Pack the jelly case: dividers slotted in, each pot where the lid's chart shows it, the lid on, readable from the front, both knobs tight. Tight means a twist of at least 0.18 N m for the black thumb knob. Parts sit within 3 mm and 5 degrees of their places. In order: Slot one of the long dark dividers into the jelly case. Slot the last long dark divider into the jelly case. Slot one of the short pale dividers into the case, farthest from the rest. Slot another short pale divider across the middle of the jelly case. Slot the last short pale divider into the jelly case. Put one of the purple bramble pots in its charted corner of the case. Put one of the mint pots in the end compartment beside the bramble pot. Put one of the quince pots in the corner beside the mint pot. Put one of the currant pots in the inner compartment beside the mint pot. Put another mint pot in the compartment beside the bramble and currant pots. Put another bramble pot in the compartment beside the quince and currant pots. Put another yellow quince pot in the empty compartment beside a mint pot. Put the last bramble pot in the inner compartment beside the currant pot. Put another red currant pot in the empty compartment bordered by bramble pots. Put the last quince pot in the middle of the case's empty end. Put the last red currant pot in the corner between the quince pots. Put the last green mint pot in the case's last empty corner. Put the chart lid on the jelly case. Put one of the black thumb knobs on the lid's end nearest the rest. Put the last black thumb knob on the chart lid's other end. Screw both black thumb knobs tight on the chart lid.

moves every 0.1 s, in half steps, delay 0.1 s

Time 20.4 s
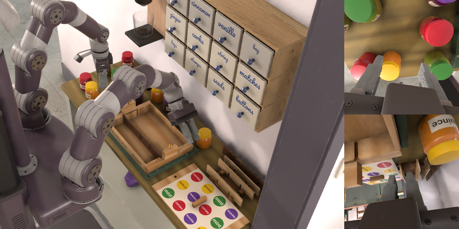C544 R539818545543569442581498558018e478739534 L443815623500600500528500404065e410710585

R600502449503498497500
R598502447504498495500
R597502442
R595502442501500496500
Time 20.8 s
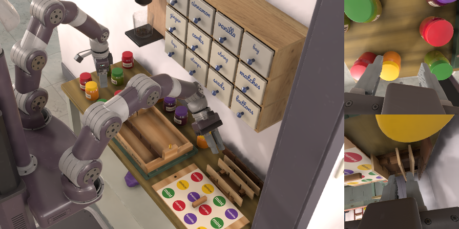C544 R561819534544569443581496558018e490742528 L443815623500600500528500404065e410710585

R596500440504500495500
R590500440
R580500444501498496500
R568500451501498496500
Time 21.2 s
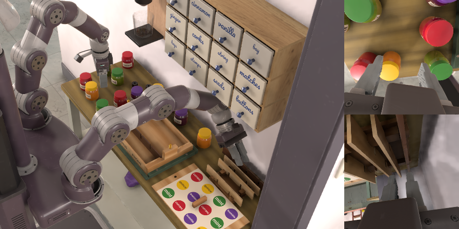C544 R581820521545569444582494558018e501748522 L443815623500600500528500404065e410710585

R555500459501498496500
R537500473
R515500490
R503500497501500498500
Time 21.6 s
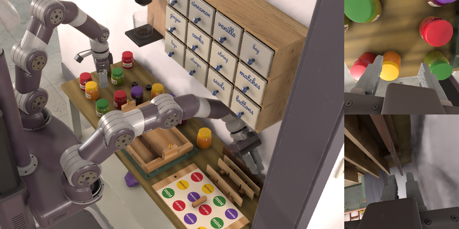C544 R591820513546569444581492558018e507753517 L443815623499600500528500404065e410710585

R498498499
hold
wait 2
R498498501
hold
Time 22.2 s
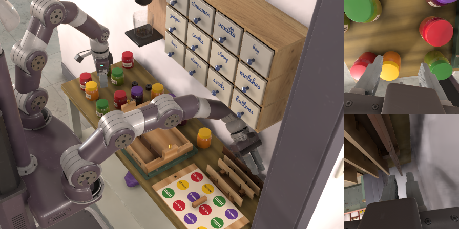C544 R591820513547569445581492558018e507753517 L443815623499600500528500404065e410710585

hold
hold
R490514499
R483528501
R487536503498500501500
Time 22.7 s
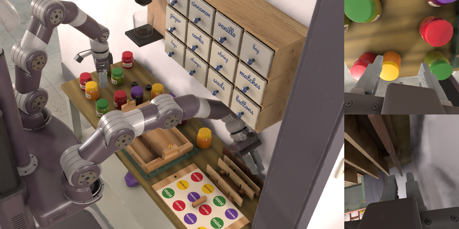C544 R591821513547569445581492558018e507753517 L443815623499600500528500404065e410710585

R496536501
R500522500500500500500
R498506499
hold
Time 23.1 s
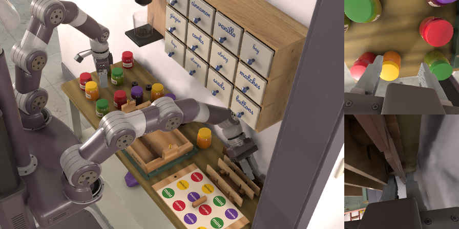C544 R589828514546568444581493558018e508757518 L444815623499600500528500404065e410710585

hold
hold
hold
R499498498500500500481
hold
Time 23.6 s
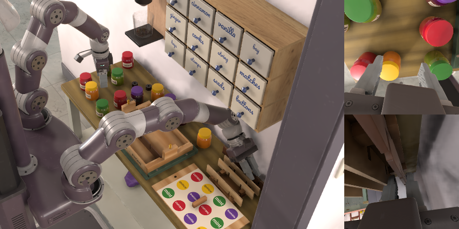C544 R589828514546569444581493558018e508757518 L443815623499600500528500404065e410710585

hold
hold
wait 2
R498488499
R496474499
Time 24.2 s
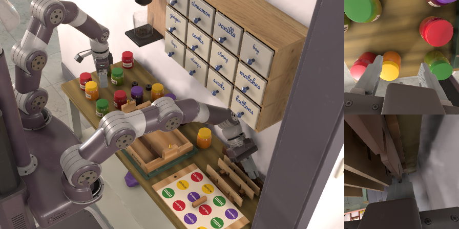C544 R589828514546569444581493558003e508757518 L443815623499600500528500404065e410710585

R496464499506500493500
R500462500515500483500
R497458503521500477500
R490456507524500474500
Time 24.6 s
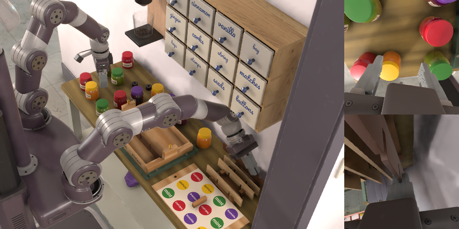C544 R589821514552568449580482557003e503748515 L443815623499600500528500404065e410710585

R472456517519502476500
R447456533514502481500
R425464545
R413478550499500504500
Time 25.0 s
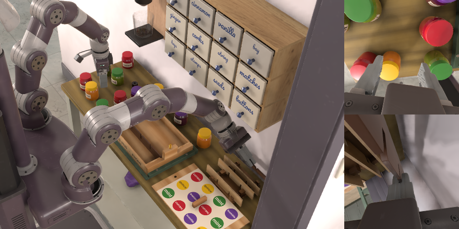C544 R583813518563565457575462554003e495739514 L443815623499600500528500404065e410710585

R410488554495500511500
R408490555494500515500
R406490554491500516500
R406492553491500516500
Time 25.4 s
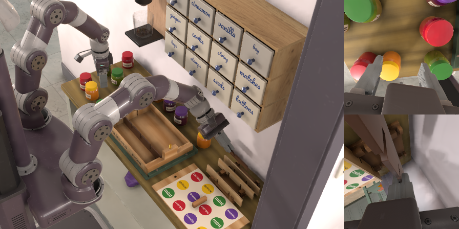C544 R564809530560567456577467555003e484733518 L443815623499600500528500404065e410710585

R408494553489500516500
R408496553489500516500
R406500554490500514500
R406506554490500514500
